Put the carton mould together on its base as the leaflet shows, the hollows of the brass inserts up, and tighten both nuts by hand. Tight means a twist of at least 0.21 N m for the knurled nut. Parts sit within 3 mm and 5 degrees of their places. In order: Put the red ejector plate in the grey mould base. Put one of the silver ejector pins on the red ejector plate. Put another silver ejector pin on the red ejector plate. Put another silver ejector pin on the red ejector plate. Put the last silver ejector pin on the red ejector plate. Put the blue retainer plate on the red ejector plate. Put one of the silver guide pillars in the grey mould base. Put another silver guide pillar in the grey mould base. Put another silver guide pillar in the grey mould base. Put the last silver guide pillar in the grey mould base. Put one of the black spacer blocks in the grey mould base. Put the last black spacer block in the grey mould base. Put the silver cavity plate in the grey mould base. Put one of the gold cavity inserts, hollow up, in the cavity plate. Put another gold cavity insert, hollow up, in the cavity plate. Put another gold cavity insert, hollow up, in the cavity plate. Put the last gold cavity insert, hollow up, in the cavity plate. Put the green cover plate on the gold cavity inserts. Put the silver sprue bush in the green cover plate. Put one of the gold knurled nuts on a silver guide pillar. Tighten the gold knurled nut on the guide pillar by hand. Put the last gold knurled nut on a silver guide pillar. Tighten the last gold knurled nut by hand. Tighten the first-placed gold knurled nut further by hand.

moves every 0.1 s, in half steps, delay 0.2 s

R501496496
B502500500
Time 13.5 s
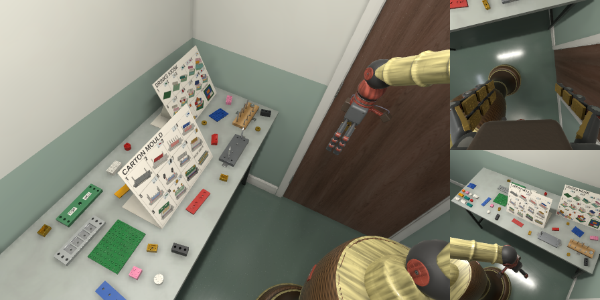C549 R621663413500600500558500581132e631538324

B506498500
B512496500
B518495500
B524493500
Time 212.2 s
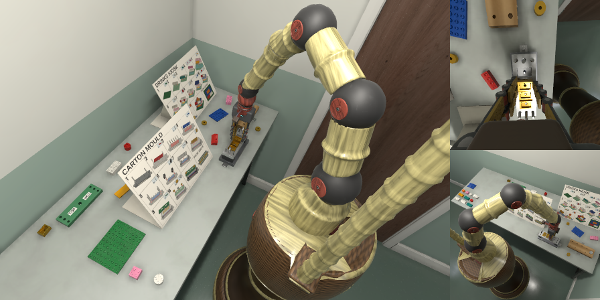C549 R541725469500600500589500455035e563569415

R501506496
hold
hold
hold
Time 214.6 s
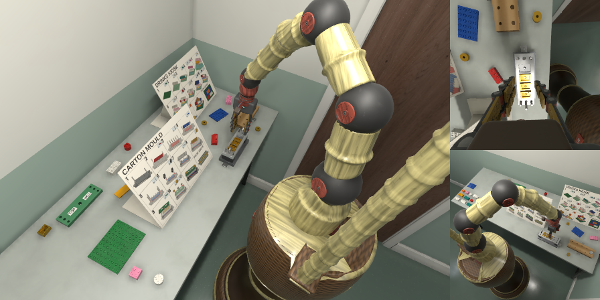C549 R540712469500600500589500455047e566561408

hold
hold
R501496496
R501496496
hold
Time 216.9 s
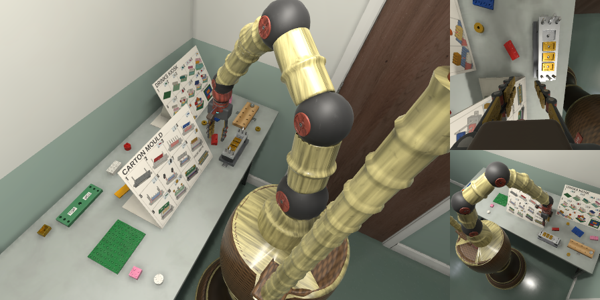C549 R513712455500600500590500456047e539561395

R453498398500476500500
R453498398500474500500
R455498398500474502500
R455498398498476501500
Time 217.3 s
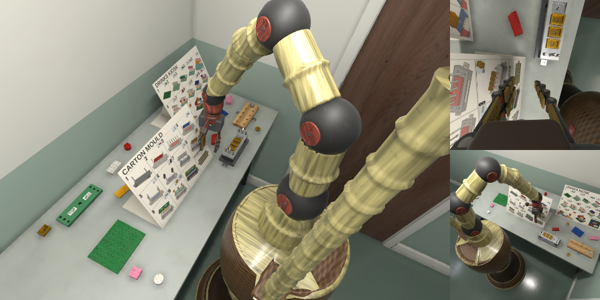C549 R505712436501600500596499471047e535557385

R455498396498476501500
R453498398498476501500
R453498398498476501500
R455498398498474501500
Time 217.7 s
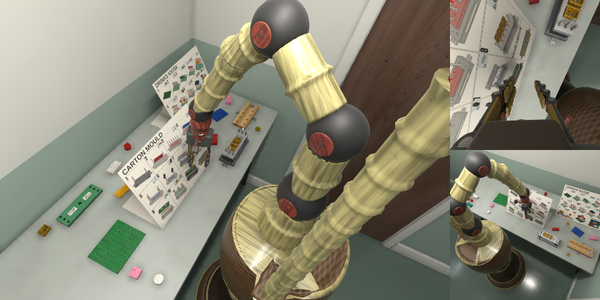C549 R495712414501600501599499490047e531554373

R455498398498474501500
R455498400498476501500
R452498402498476501500
R450498403496476501500
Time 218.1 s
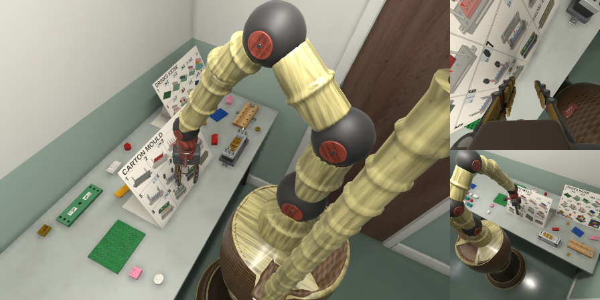C549 R484712392501600501600499509047e527552363

R443498406496474501500
R435498412498474501500
R427498420498476501500
R416496430496476501500
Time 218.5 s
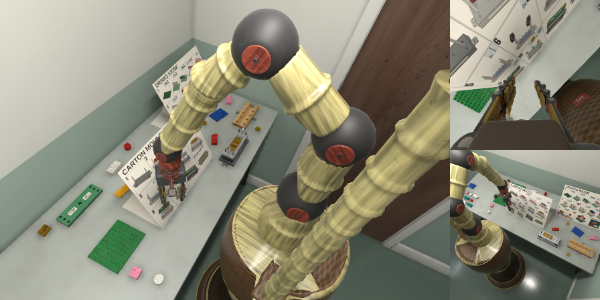C549 R473713371501600501596498527047e521552353

R410498441496476501500
R400498453497476503500
R398498465498474501500
R393496476498474501500
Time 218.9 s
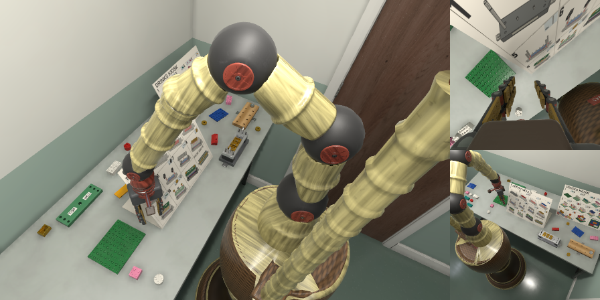C549 R456713356502600501590498544047e512556346

R390496487498476501500
R390496496500476502500
R392498502500476502500
R392498504499476504500
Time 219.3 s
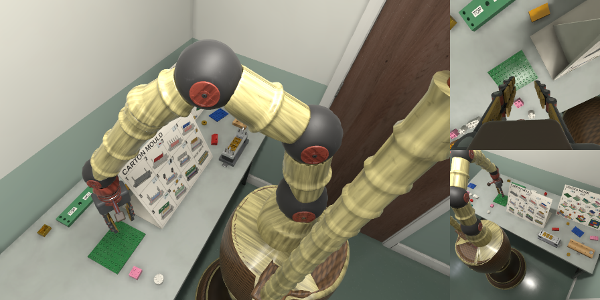C549 R433713350502600501580498560047e499563343

R391498506499474504500
R393498507500474502500
R393502507500476502500
R392508504499476504500
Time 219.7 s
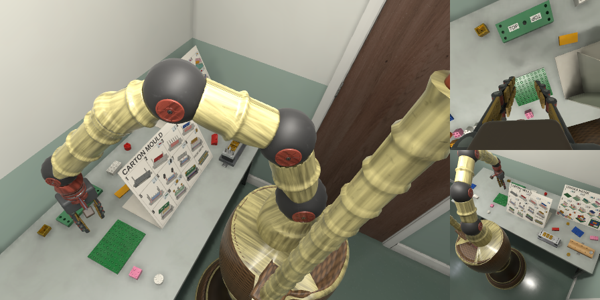C549 R409713350501600501568499574047e486573343

R394514505500476502500
R398520506500476502500
R400532504499476504500
R406546504501476504500
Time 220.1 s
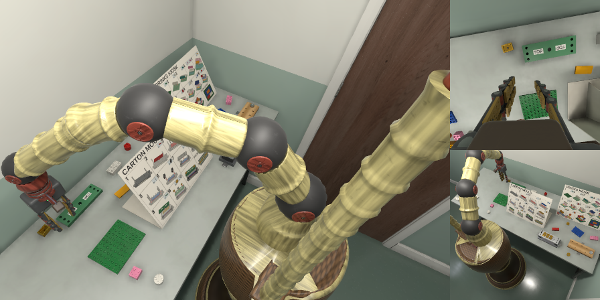C549 R385715351502600500553499585047e472588344

R423562504501478504500
R444572503499480504500
R468564503
R489546501
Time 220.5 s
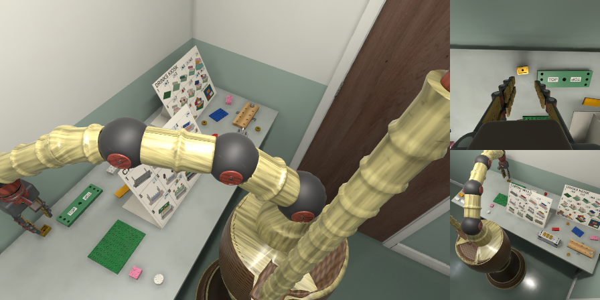C549 R364726352502600500537499593047e459611344

R502522500501500504500
R506504499501500502500
hold
hold
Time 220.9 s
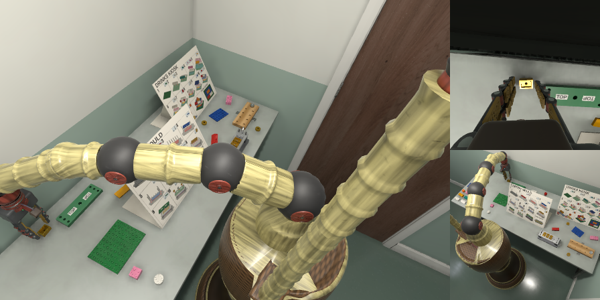C549 R360737352501600500533500594047e456624345

hold
hold
R505496503
hold
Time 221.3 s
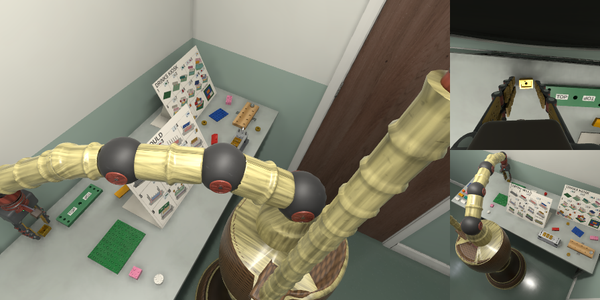C549 R360737352501600501533499594047e456624345

hold
hold
R506490501
R508486502500502502500
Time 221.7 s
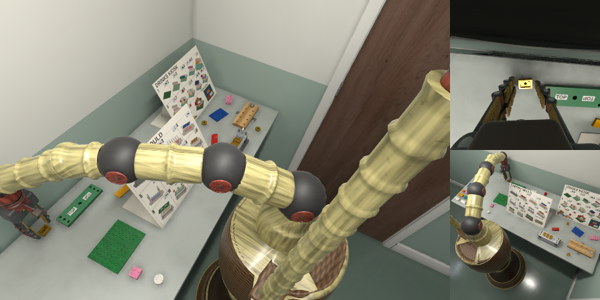C549 R360737353501600501533499594047e456624345

hold
hold
R504496501
hold
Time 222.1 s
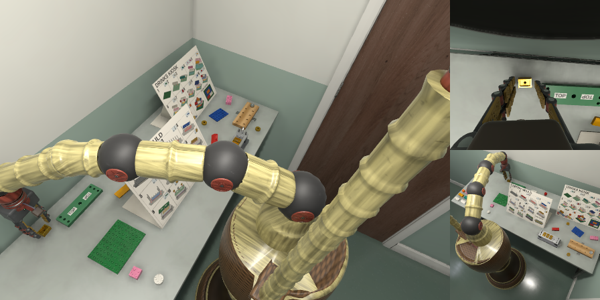C549 R360736353500600500534500594047e457621345

R504496501
R504504499500498500500
R504512499
R504516499500498500500
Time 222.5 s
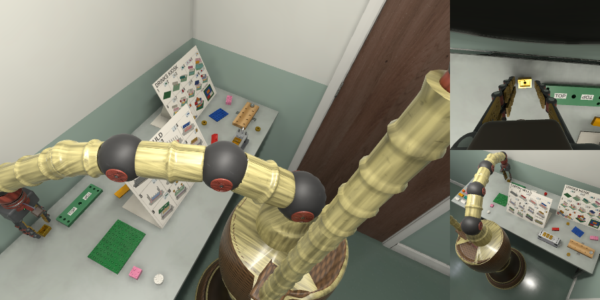C549 R360736353500600500534500594047e457622345

R504514501
hold
hold
R504494499500500500460
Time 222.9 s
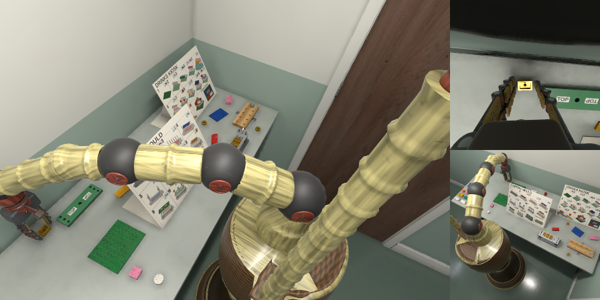C549 R360740353500600500532500595047e456625345

R504496499500500500460
R504496501500500500460
hold
hold
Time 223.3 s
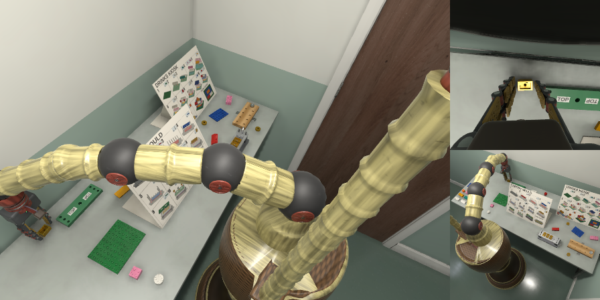C549 R360740353500600500532499595047e456625345

R504496499500500502460
hold
R504496499500500500500
hold
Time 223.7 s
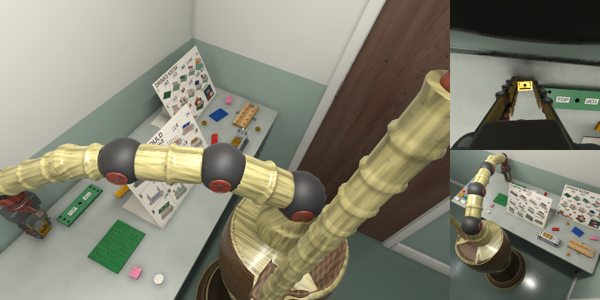C549 R360740353500600500532500595036e456625345

hold
hold
hold
R506472501
R508444500
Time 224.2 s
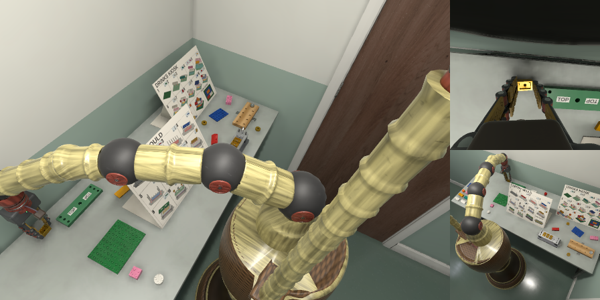C549 R360740353500600500532500595036e456625345

R519410498500504502500
R542400498500510500500
R565404497500516500500
R585422496499520498500
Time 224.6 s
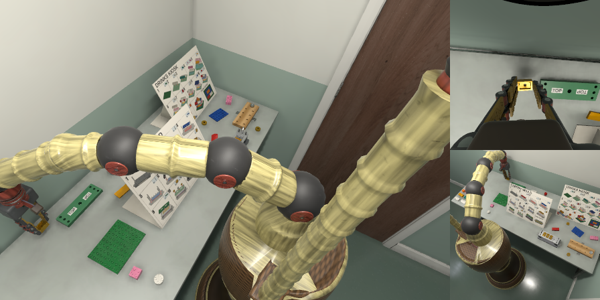C549 R363728353499600500534500594036e458615345

R599442498499522498500
R608458498499524496500
R612470497501524496500
R614478495500522498500
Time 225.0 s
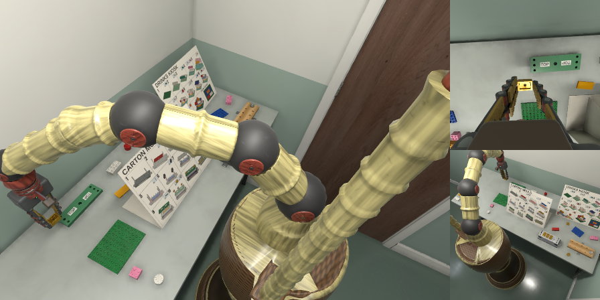C549 R381713352499600500548501588036e470590345

R616484496499522498500
R616488496499522498500
R616492496499522498500
R616496496501522496500
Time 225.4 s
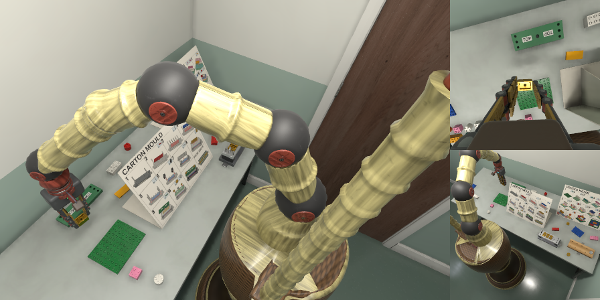C549 R405710351499600500562501579036e484573344

R616496498501522496500
R615496500500522498500
R614496505499522498500
R614496514499522498500
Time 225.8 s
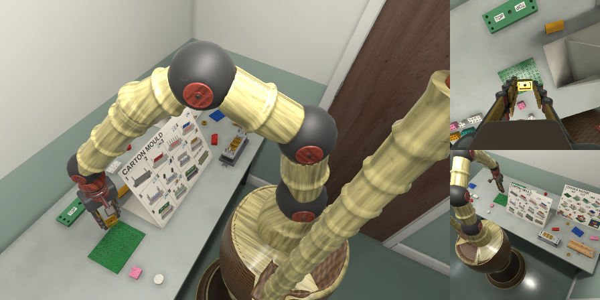C549 R429709350499600500574500568036e498563343

R611496525500522498500
R608496537500522498500
R604496548500522498500
R599496557500522498500
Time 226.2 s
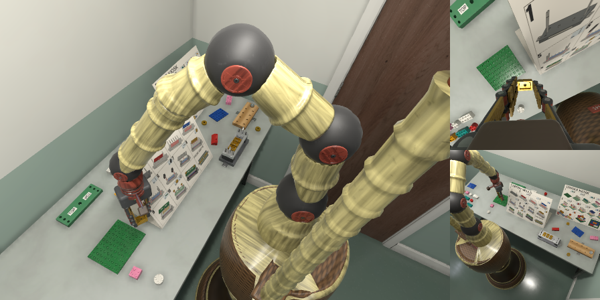C549 R453709354499600500584500555036e512555345

R592496568500522498500
R584496576500522498500
R576496585502522499500
R571496589502522499500
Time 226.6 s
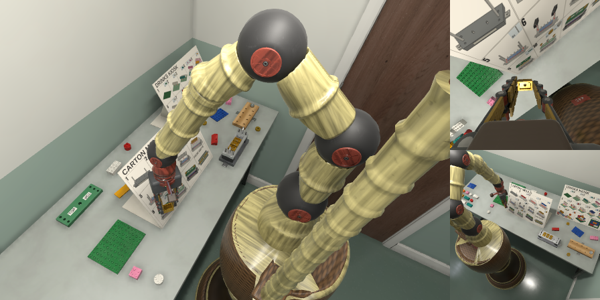C549 R473709367499600499592501540036e524550350

R565496594502522499500
R564496598503522497500
R562496600503522497500
R562496598502522499500
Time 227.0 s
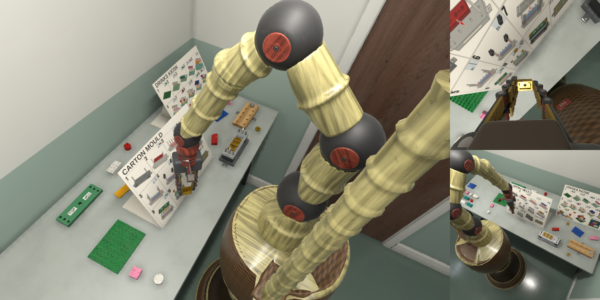C549 R488709386499600499597501524036e532549357

R562496598502522499500
R562496598503522497500
R562496600503522497500
R562498600502522499500
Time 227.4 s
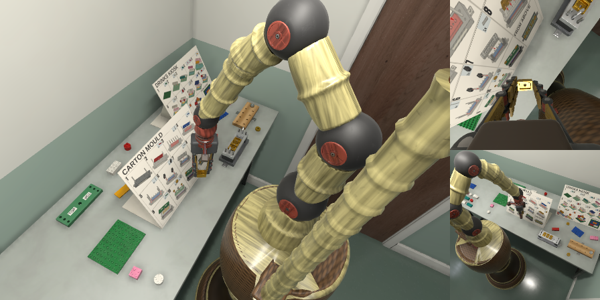C549 R501709407499600499600501508036e537549367

R560498599502522499500
R561498597503522497500
R562498598503522497500
R562498598502520499500
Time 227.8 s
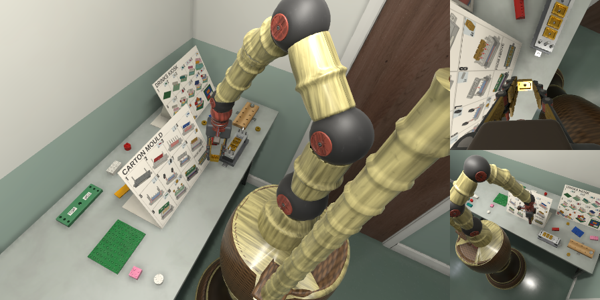C549 R515709430500600499599500489036e542552380

R562500598502520499500
R560502599502522499500
R561504597500522498500
R561506597502522499500
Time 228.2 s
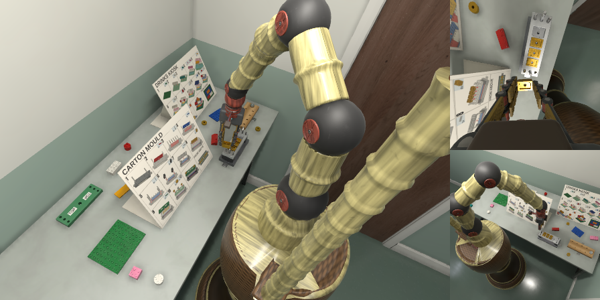C549 R527710448500600499597500475036e546555388

R559510595502522499500
R555516586502520499500
R540524563502514499500
R523530539
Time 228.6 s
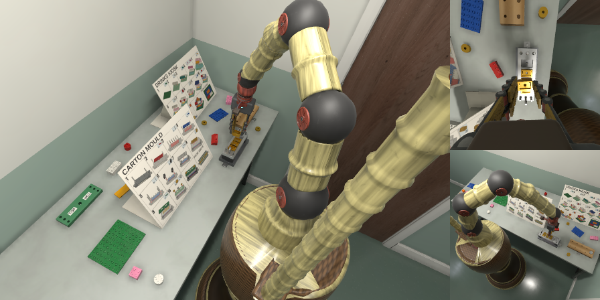C549 R539712469500600498592500460036e551562401

R511536515502502499500
R503536503
R500522500
hold
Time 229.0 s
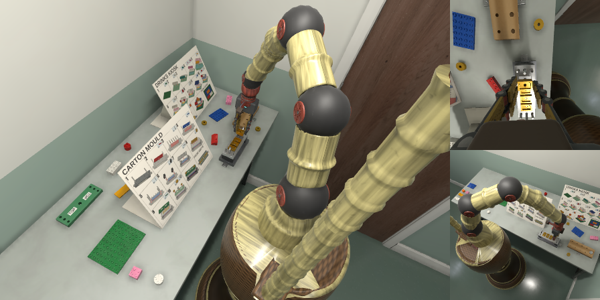C549 R544720476500600499589499455036e553569410

hold
hold
hold
hold
R499496496
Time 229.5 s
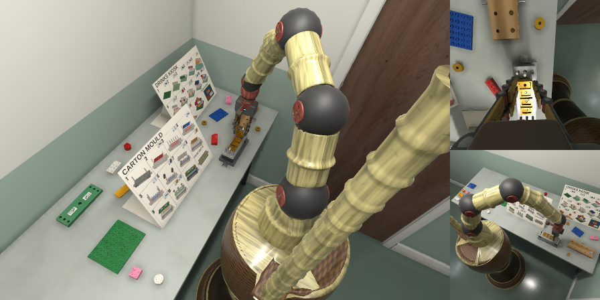C549 R544722476500600499589499455036e553571411

R497496495
hold
hold
hold
R501498496
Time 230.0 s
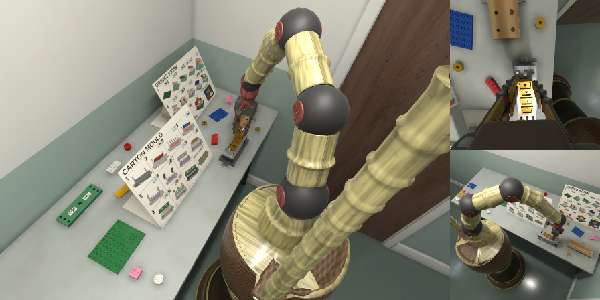C549 R543722476500600499589499455036e553571411

R503498497500500498500
R503500497
R501502496
R499504496
R500502498
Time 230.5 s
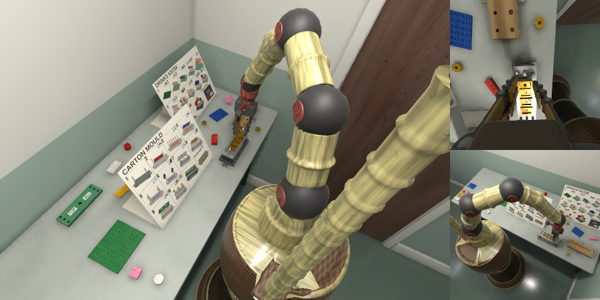C549 R544723476501600499589499455036e553571411

R500502498
R501502496
R501502496
R501502496
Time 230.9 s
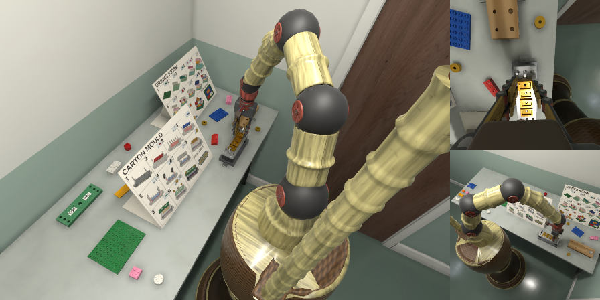C549 R544724476501600499589499455036e553572412

R500504498
R500508498
R499508498
R499504496
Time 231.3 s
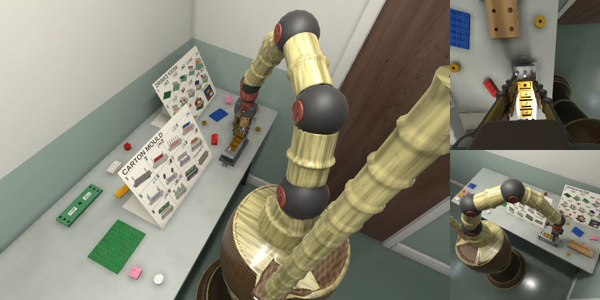C549 R544725476501600499589499455036e553573413

R499500496
hold
hold
R501498496500500500511
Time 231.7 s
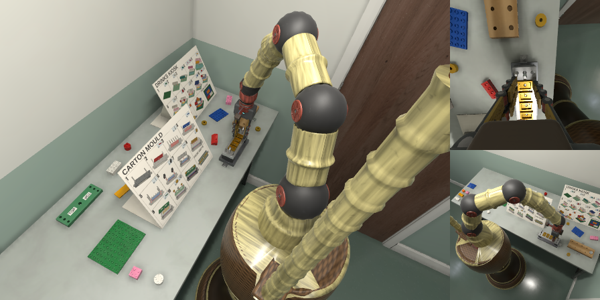C549 R544727476501600500589499455035e552574413

hold
hold
hold
hold
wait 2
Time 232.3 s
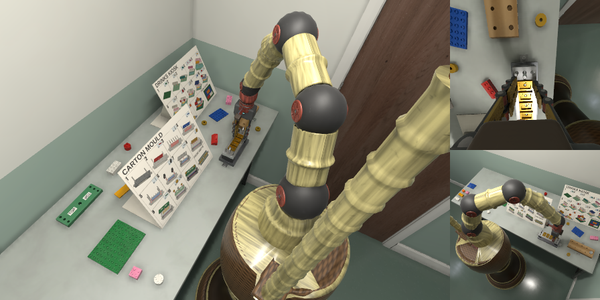C549 R544727476501600499590499455039e552574414

R500496498
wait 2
R499472498
R497442495
R490412491
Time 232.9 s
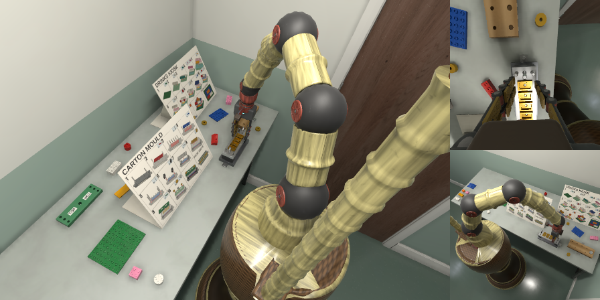C549 R544727476501600500589499455047e552574414

R481398485500500500522
R467392482
R459396473
R447404466
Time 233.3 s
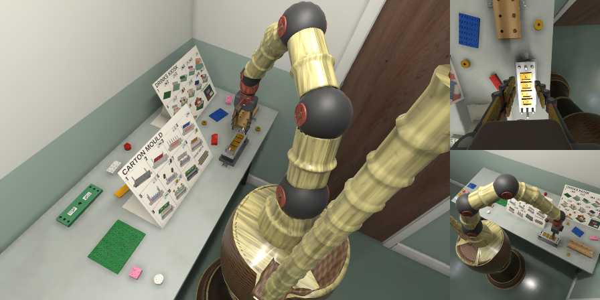C549 R541711474501600500590499455047e552564405

R438414460498500501500
R427424455
R421432452
R414442448
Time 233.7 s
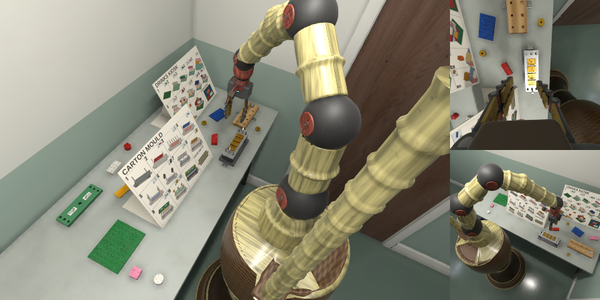C549 R531691468501600500590499455059e550553391

R411450445
R409458445
R407466442
R406472440
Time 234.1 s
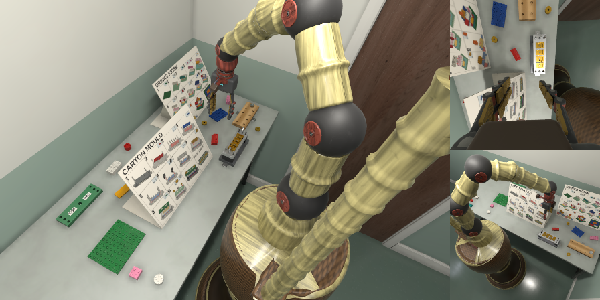C549 R513679458501600500590499456069e546547380

R404476439
R403482441
R403486441
R403490441
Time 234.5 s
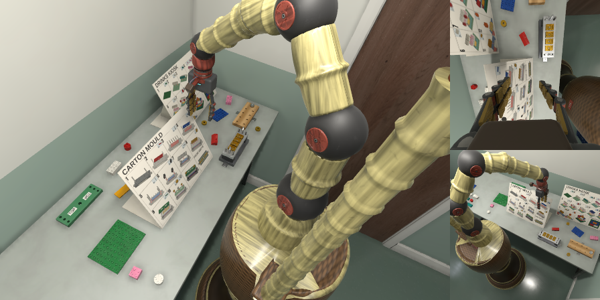C549 R493673445501600500590499456069e540545373

R403492441
R403494441
R403496441
R401500441
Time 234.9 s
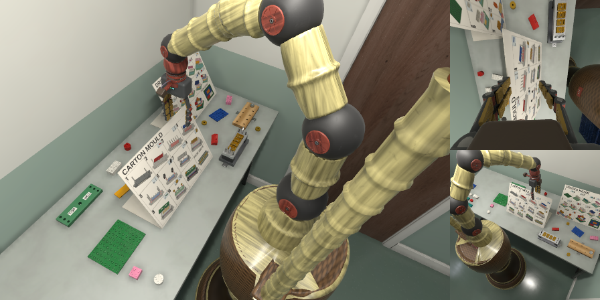C549 R472671433502600500590499455069e533545370

R401504441
R403508441
R405510442
R405514442
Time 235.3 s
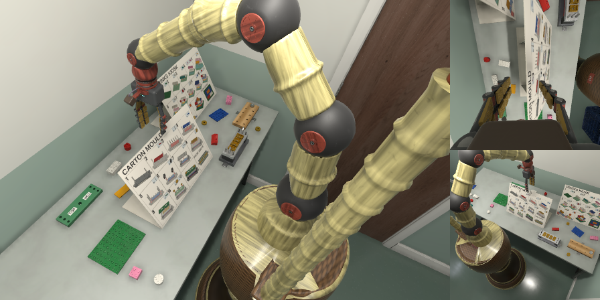C549 R451671421502600500590499456069e523548367

R407516444499498504500
R407522444
R409528445
R411536445
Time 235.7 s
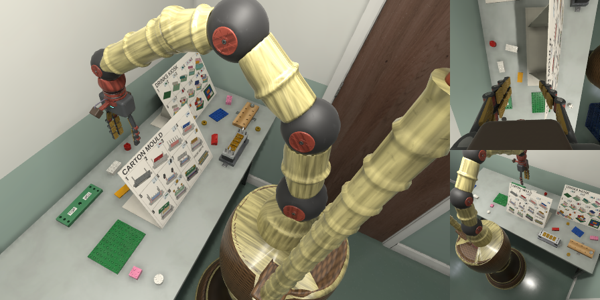C549 R430675408501600500590499456069e510553366

R412542447
R415550450
R421558452
R429570456
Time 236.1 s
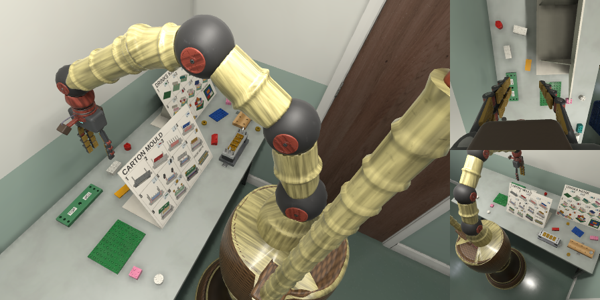C549 R410682397501600500590499456069e496562363

R434578459
R441586463
R450592469
R463600476
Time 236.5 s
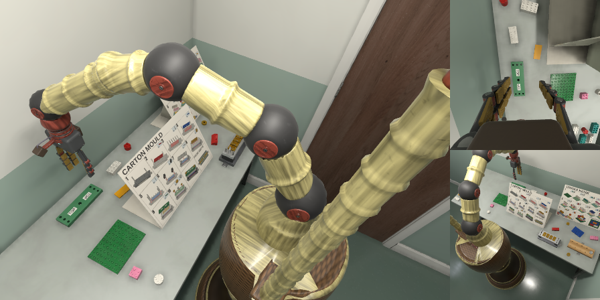C549 R394697387501600500590499456069e482576361

R472604481
R481606485
R490600491
R497578497
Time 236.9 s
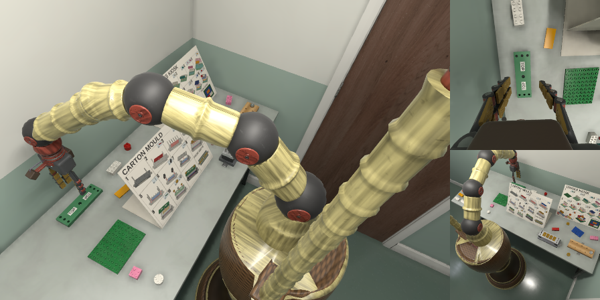C549 R384718381501600500590499456069e471592360

R500552500
R502524500
hold
hold
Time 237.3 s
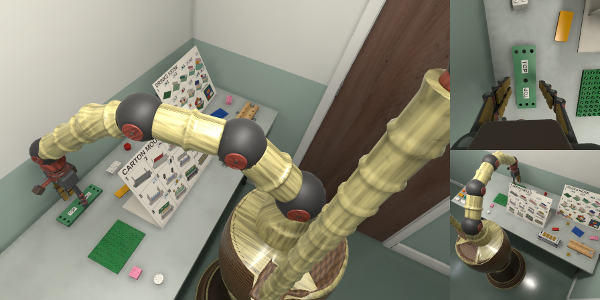C549 R382735380501600500590499456069e466604360

hold
hold
hold
R506496501
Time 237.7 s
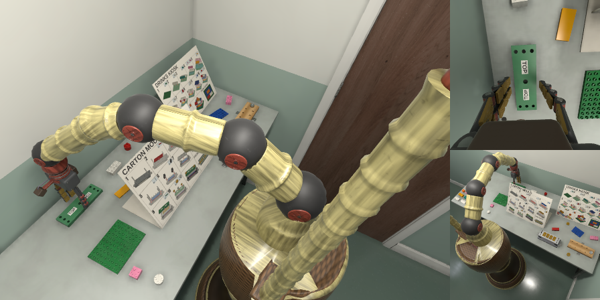C549 R382736380500600500590500456069e466605360

hold
R506496501
hold
hold
hold
